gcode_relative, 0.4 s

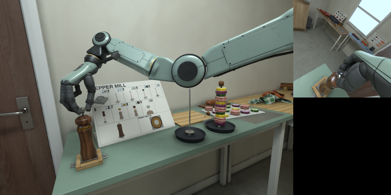R 811 134 208, 0 1 -100, 39 92 1, 15, tips 19 37 149, 31 71 150, 8 71 149, -13 51 68. Base. Camera 404 488 325, 40 -90 -19, -92 -39 -6

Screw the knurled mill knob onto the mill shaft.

G91 G1 X-0.5 Y-0.1 Z-0.3 A-0.3 B0.1 C-29.6 S0.7
M100 (middle) -0.4 -1.4 -0.2
